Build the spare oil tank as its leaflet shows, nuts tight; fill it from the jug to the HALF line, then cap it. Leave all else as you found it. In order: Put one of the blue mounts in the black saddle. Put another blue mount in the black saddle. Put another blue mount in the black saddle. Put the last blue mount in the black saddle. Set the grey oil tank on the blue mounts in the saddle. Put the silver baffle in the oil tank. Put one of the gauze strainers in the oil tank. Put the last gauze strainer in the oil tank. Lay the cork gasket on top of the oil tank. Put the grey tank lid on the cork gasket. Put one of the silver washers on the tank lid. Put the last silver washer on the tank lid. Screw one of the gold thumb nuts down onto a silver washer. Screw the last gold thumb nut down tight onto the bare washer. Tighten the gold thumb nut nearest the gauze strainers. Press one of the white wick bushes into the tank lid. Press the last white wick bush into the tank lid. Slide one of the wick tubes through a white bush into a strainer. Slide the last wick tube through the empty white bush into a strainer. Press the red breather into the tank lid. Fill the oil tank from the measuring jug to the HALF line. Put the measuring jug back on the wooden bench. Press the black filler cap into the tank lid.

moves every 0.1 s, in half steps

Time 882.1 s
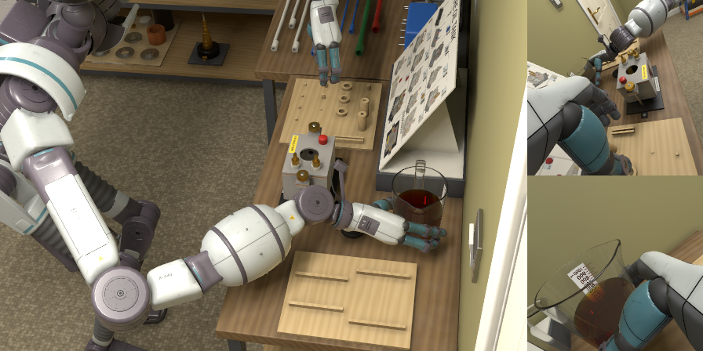C543 R559834559569550553561500421112t521489652i530625654m506619654e405815497 L513799658500600500478500597064t521484653i534400655m509400655e451741779

Rm500495500
Rm500495500
Rm500495500
Rt500507502i500496501m500499500
Rt500523504i500486503m500494500
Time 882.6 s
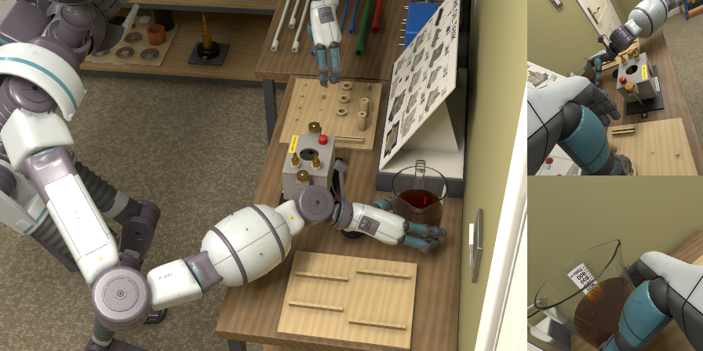C543 R559834559569550553561500421109t521489653i530624655m506614654e405815497 L513799658500600500478500597064t521484653i534400655m509400655e451741779

Rt501539503i500477503m500489499
Rt502545501i500475502m500485499
Ri500479502m500485499
Rt501541501m500485499
R500496500
R500486500
R500474500e505484493
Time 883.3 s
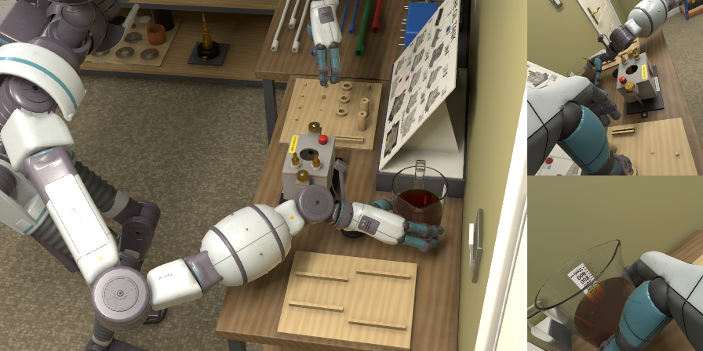C543 R559834559568550553561500421100t521495653i529616656m506614654e405815496 L513800658500600500478500597064t521484653i534400655m509400655e451742779

R500466500e504480491
R498466500t506541502m501484499
R498470500
R498478498
R500484498
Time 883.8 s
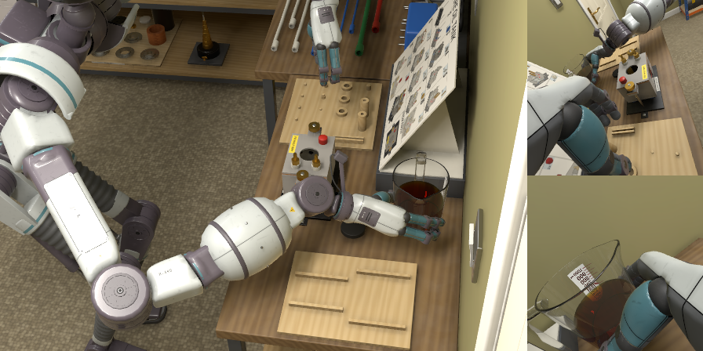C543 R559827559569550553561500421100t519495653i529616656m506614654e406812495 L513799658500600500478500597064t521484653i534400655m509400655e451742779

hold
hold
hold
hold
hold
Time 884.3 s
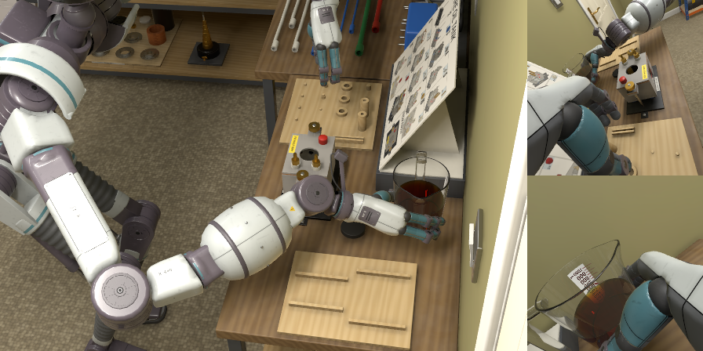C543 R559827559569550553561500421100t519495653i529616656m506614654e406812495 L513800658500600500478500597064t521484653i534400655m509400655e451742779

R498494500
R496494501t506541501i499482502
hold
hold
hold
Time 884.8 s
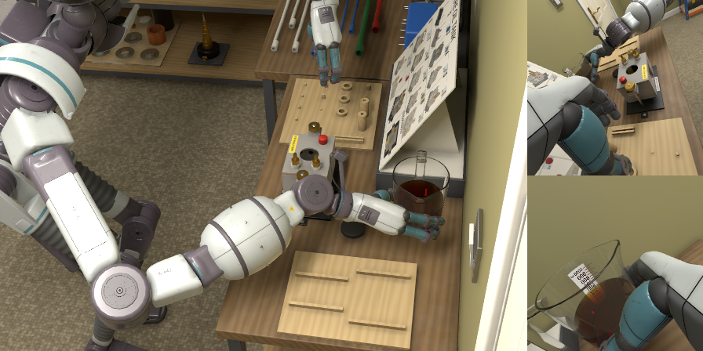C543 R559826559569550553561500421100t520495654i529617656m505614654e406812495 L513800658500600500478500597064t521484653i534400655m509400655e451742779

R500466500
R500434500e510468490
R498412500e511458487
R496416501e512460489
R498416500e512464491
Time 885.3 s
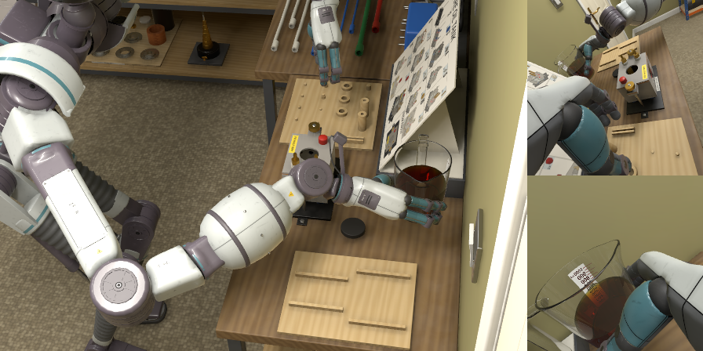C543 R559814559569550553561500421100t521495654i528617656m505614654e408805493 L513800658500600500478500597064t521484653i534400655m509400655e451741779

R498418498e512464491
R493420504e510464491
R488422509502498500500e508466492
R476432520506494501500e500472490
R463450527511490502500e489480486
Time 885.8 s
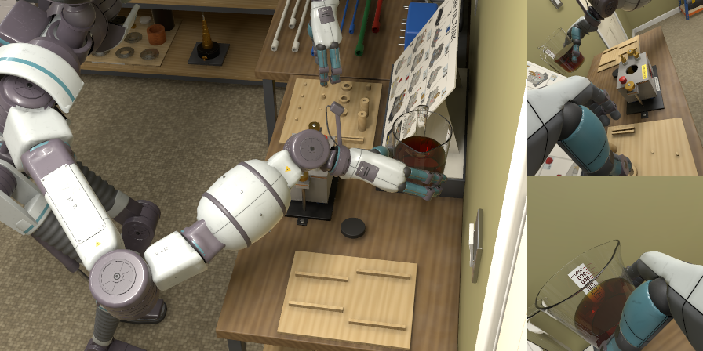C543 R557793561568550555562501422100t521495654i528617656m505614654e410797491 L513800658500600500478500597064t521484653i534400655m509400655e451742779

R453468537513486503500e478488483
R446486543515482503500e471496482
R443498546517482502500e467504483
R441504546517482502500e467504483
R441502548515482503500e470502484
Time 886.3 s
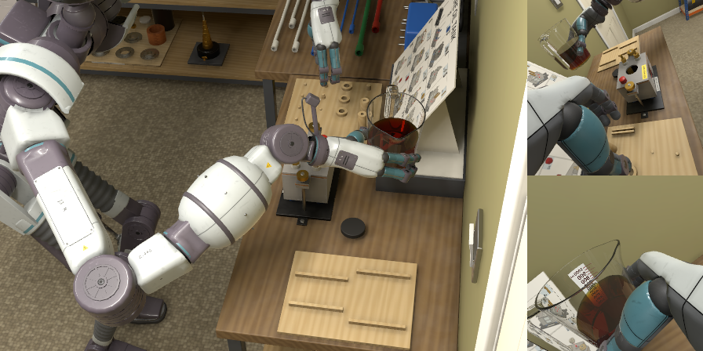C543 R543790573558543569572512432100t521495654i528617656m505614654e404796487 L513800658500600500478500597064t521484653i534400655m509400655e451742779

R441502548515482505500e470502486
R441502548515482505500e473502488
R441502548517482502500e473504490
R441504548515482503500e473504488
R441504548515482503500e475504491
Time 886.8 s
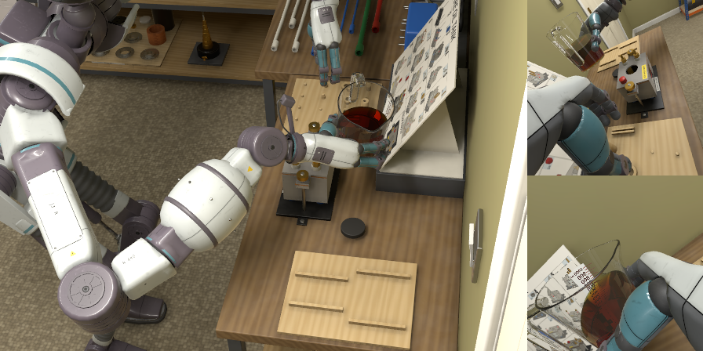C543 R528791586546534582581523446100t521495654i528617656m505614654e397798484 L513800658500600500478500597064t521484653i534400655m509400655e451742779

R443504548515482503500e475504491
R443504548517482504500e478504493
R444504550517482504500e480504492
R441506548515482503500e480506494
R441504548515484503500e480506494
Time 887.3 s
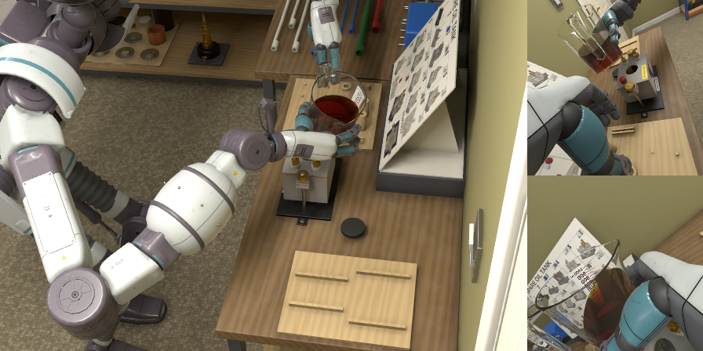C543 R513792599532523592587532462100t521496654i528617656m505614654e391799482 L513800658500600500478500597064t521484653i534400655m509400655e451742779

R442502550515484503500e483506496
R444504550515482503500
R444506550515482503500
R444506550517482502500t502542500i501477501m501485499
R444506550517482504500
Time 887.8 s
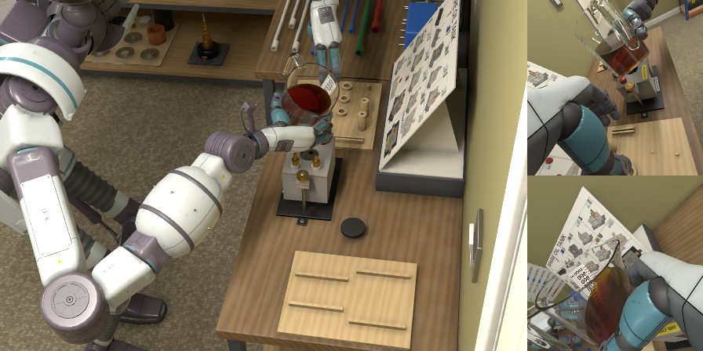C543 R499792611519512597590537478100t521496654i528617656m505614654e387803482 L513800658500600500478500597064t521484653i534400655m509400655e451741779

R444504550515482505500e494508501
R444506550515484503500e496508501
R452514542513486501500e495514503
R464526533509488502500e495516503
R481524517e495512503
